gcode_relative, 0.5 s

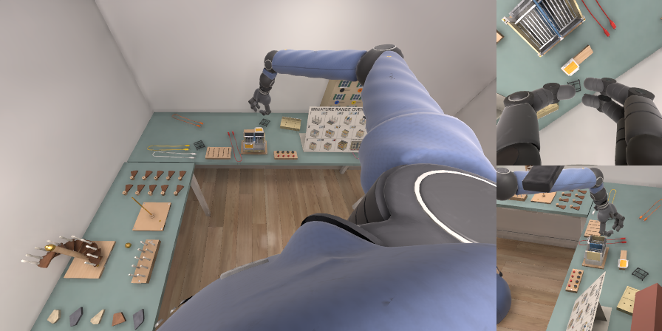R 942 -580 238, 34 -7 -94, 88 38 29, 11, tips 0 -18 158, 15 16 160, -15 16 160. Base. Camera 123 -46 935, 53 -29 -80, -49 -87 0

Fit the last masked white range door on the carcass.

G91 G1 X12.1 Y-13.8 Z-27.4 A4.7 B2.1 C-18.8 S11.2
